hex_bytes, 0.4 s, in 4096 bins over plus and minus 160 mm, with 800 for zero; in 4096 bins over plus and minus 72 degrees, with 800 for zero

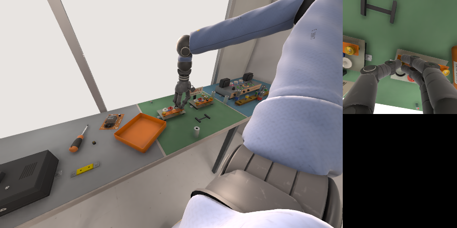R 73 421 652, 1 100 1, -78 1 -62, 0, tips 0 -7 173, 15 11 177, -15 14 177. Base. Head -40 37. Camera 487, 0 60 80, 100 0 0

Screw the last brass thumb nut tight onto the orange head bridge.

81980D802805807CA2FFF800800800800800800800800800800800800800800
